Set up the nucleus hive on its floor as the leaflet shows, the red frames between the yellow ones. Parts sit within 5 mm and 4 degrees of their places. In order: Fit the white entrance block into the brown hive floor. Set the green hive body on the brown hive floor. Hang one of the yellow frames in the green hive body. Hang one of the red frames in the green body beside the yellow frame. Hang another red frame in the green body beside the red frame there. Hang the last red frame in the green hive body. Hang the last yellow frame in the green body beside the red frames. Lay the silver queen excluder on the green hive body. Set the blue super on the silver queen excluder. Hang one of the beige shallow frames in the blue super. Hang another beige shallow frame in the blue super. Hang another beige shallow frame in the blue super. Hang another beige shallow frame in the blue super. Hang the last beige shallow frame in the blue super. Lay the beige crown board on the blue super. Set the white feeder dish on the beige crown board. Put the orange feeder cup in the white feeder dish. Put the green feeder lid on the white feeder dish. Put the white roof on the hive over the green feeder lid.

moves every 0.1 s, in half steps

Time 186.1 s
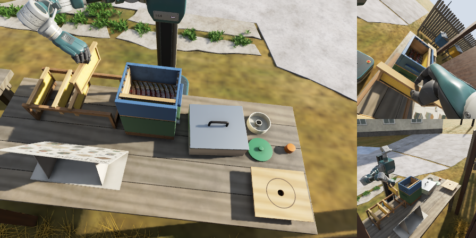C560 R411666411500600500597500476005t515532624i516561625m506545563r490542556l478542551e372652486

R567444480500538500500
R566460482500540500500
R564472480499540498500
R563480481499540498500
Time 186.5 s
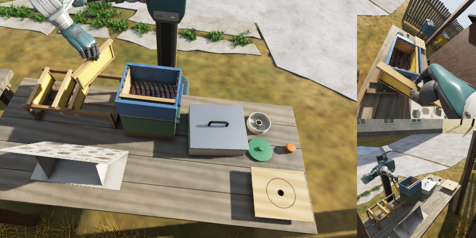C560 R424657407500600500587500450005t515532624i516561625m506545563r490542556l478542551e374647482

R563486481500538500500
R564490480500538500500
R564494480500540500500e514480483
R563496481498540501500
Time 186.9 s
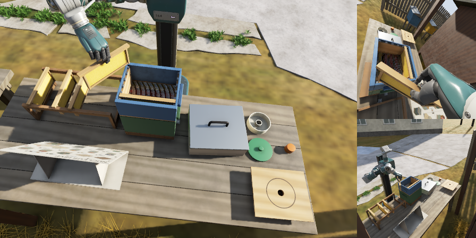C560 R437655402501600501570500428005t515532624i516561625m506545563r490542556l478542551e377644478

R561496483497540500500
R563498481499540498500
R563500481500540500500
R564498480500540500500
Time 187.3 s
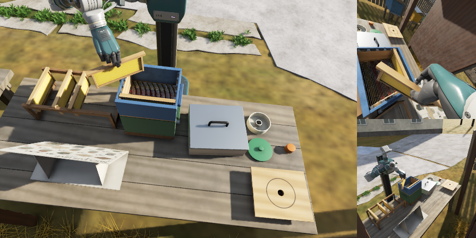C560 R449655398501600500547500412005t515532624i516561625m506545563r490542556l478542551e383639472

R564498480500540500500
R566498482500538500500e546466464
R566500482498538501500e552466462
R566498482498540501500
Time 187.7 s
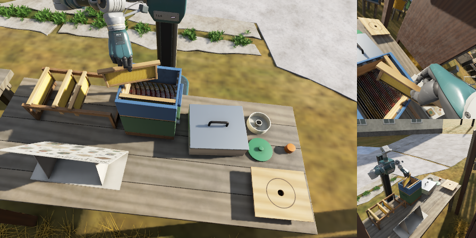C560 R462655394500600500522500402005t515532624i516561625m506545563r490542556l478542551e392633464

R567500480500540500500
R564498480500538500500
R558498482500532500500
R542498488497524500500
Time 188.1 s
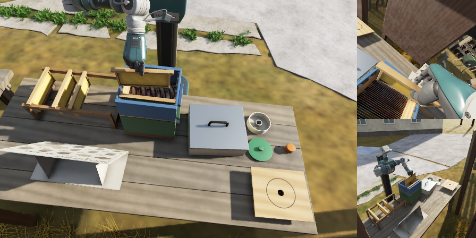C560 R474655389500600501496501400005t515532624i516561625m506545563r490542556l478542551e406628456

R520500496
hold
R500498503
hold
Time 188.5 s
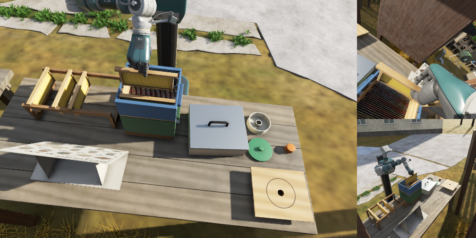C560 R476655389500600500490500400005t515532624i516561625m506545563r490542556l478542551e409627455

hold
hold
hold
R503524503
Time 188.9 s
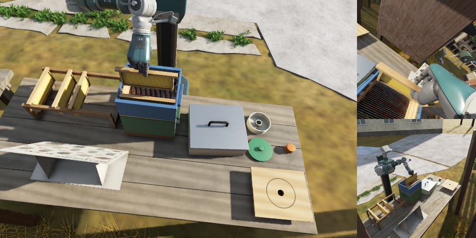C560 R477655389500600500491500400005t515532624i516561625m506545563r490542556l478542551e409627454

R505552503e492520496
R504584502e488534495
R503598503e486542493
R501600504
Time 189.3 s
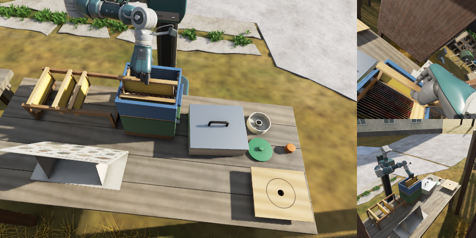C560 R477668389500600500490500400005t515532624i516561625m506545563r490542556l478542551e406633454

R503582503
R503558503
R503536503
R503516503
